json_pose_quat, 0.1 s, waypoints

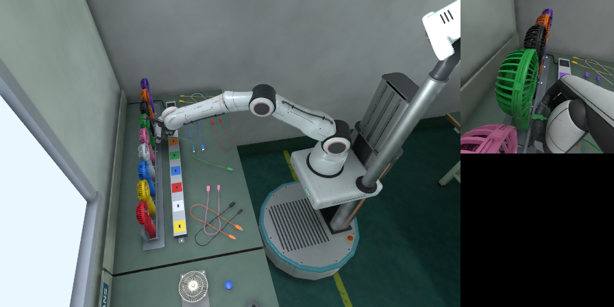R 823 -396 60, 46 5 -88, -18 -97 -15, 0, tips 22 54 153, 26 80 156, 9 64 89, -14 61 79, -31 59 72. Base. Camera 675 662 1137, -15 -62 -77, -97 24 -1
{"arm": {"position": [0.823, -0.396, 0.060], "rotation": [0.054, -0.965, 0.106, -0.235], "gripper": 0.000, "thumb": [0.022, 0.054, 0.153], "index": [0.026, 0.080, 0.156], "middle": [0.009, 0.064, 0.089], "ring": [-0.014, 0.061, 0.079], "little": [-0.031, 0.059, 0.072]}, "base": [0.000, 0.000, 0.000]}

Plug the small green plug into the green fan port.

{"arm": {"position": [0.825, -0.395, 0.061], "rotation": [0.058, -0.964, 0.105, -0.237], "thumb": [0.029, 0.077, 0.142], "index": [0.032, 0.054, 0.140], "ring": [-0.014, 0.062, 0.079], "little": [-0.030, 0.059, 0.073]}, "base": [0.000, 0.000, 0.001]}
